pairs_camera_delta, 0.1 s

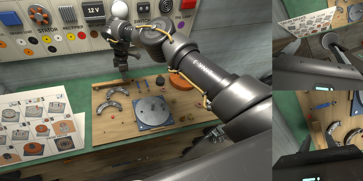R -74 -89 765, 0 64 77, 21 75 -62, 47. L -426 -10 181, 9 47 88, 96 18 -20, 110. Base. Head -18 50. Camera 629, 0 -64 -77

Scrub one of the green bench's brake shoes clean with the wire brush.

R: position x=+0 y=+3 z=+3 | L: position x=+0 y=+0 z=+0
